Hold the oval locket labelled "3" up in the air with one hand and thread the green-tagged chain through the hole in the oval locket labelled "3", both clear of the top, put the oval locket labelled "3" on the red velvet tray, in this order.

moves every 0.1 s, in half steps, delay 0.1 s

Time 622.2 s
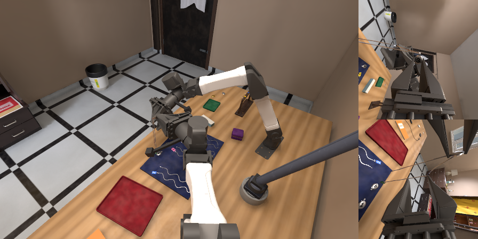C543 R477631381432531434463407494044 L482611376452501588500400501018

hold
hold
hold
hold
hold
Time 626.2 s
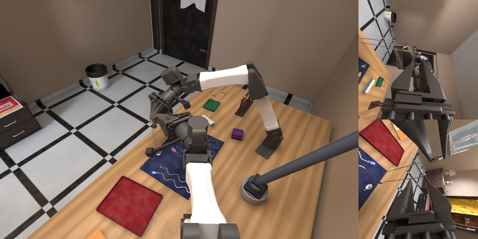C543 R476624381431531434464407494031 L482611376452501588500400501018

R497504499499500498497
R498504495500500500497
R498504495500500500497
R497504499500500500497
R499506498499500498497
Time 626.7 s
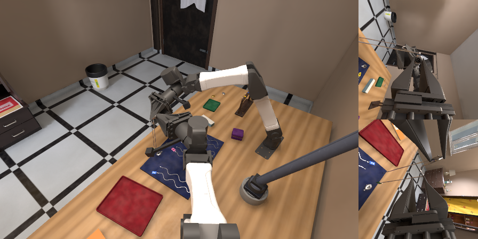C543 R476624381431530434464407494023 L482611376452501588500400501018

R498504496499500498497
R499504498499500498497
R499504498502500499497
R499506498501500497497
R497506499499500498497
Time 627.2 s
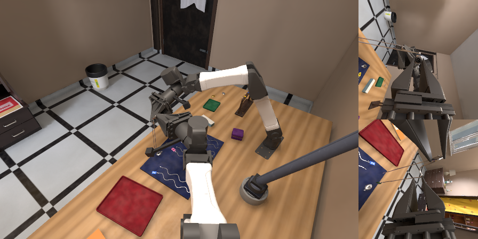C543 R476624381431531435464407494016 L482611376452501588500400501018

R497502499500500500497
R498500496500498500497
R498500496500498500497
hold
R499500498500500500497
